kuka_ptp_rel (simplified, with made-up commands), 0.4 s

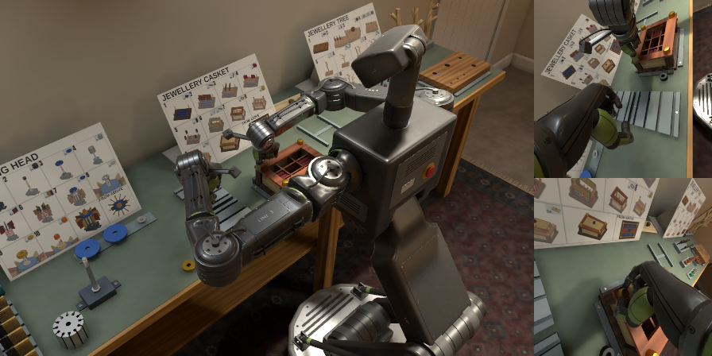R joints 80 -10 -93 82 57 -114 141, 430 89 80, 0 6 -100, 61 -79 -5, 8, tips 18 30 107, 18 62 107, 6 45 63, -10 43 56, -22 42 51. L joints 106 95 -105 124 105 -57 -26, 353 323 159, 0 -1 -100, -64 77 -1, 16, tips 17 -25 107, 18 -69 107, 6 -43 74, -10 -41 66, -21 -39 60. Torso joints 391. Base. Camera -510 877 1125, 56 -49 -67, -66 -75 -1

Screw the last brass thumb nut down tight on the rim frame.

R: PTP_REL {A1 1.60, A2 3.66, A3 -2.42, A4 7.76, A5 -3.75, A6 5.80, A7 -8.66}
R: GRIP(12.1)
R: SET_thumb({thumb_x -0.4, thumb_y -12.5, thumb_z 4.4})
R: SET_index({index_x -1.5, index_y 12.5, index_z 4.6})
L: PTP_REL {A1 0.01, A2 0.04, A3 0.01, A4 0.06, A5 -0.02, A6 -0.01, A7 0.03}
L: GRIP(15.9)
